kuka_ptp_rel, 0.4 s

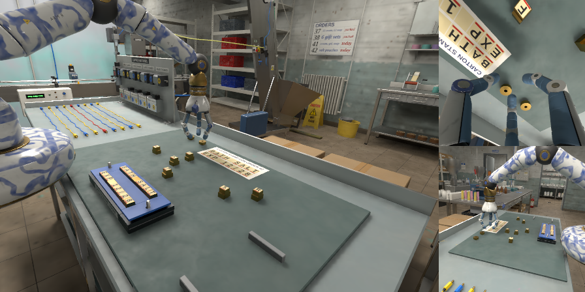R joints -16 56 -28 72 26 57 -124, 651 4 67, -1 -2 -100, -32 95 -1, 45, tips 0 -33 147, 25 15 147, -25 15 147. Torso joints 588. Base. Camera 153 -697 346, 61 71 -35, 76 -64 4

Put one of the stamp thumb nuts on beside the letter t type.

PTP_REL {A1 1.48, A2 6.56, A3 1.08, A4 -12.70, A5 -0.62, A6 5.61, A7 3.22}
GRIP(28.5)
SET_thumb({thumb_x 0.0, thumb_y 11.8, thumb_z -1.2})
SET_index({index_x -6.8, index_y -3.9, index_z -2.6})
SET_middle({middle_x 6.2, middle_y -3.9, middle_z -2.6})
